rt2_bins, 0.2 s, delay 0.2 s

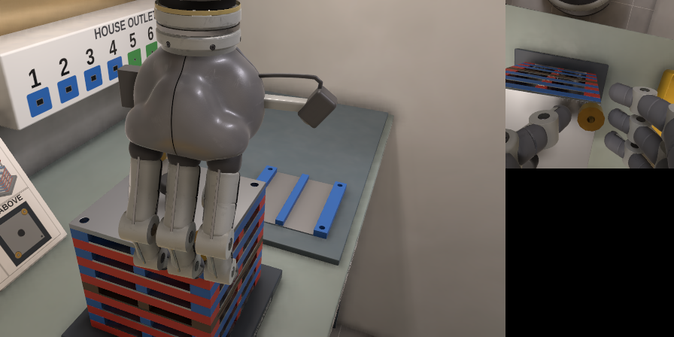R 480 289 201, 0 0 -100, -36 93 0, 40, tips 0 -33 175, 30 29 178, 0 31 178, -30 29 177. Base. Camera 270 530 462, 47 -72 -51, -82 -57 4

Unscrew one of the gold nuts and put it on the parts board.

0 127 129 128 128 128 47 189 128 128 128 128 128 128 128 128 128 128 128 128 128 128 128
